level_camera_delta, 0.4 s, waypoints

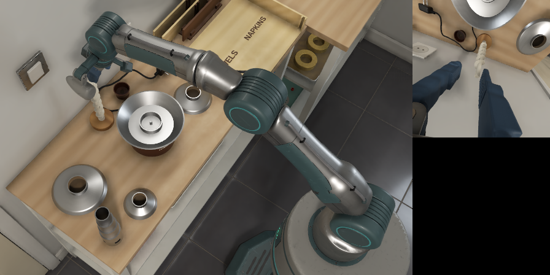R -250 1042 718, -29 94 17, -50 0 -87, 40. Base. Camera 1329, 5 89 46, 100 -6 0

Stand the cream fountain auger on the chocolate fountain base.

R479538510502500503500
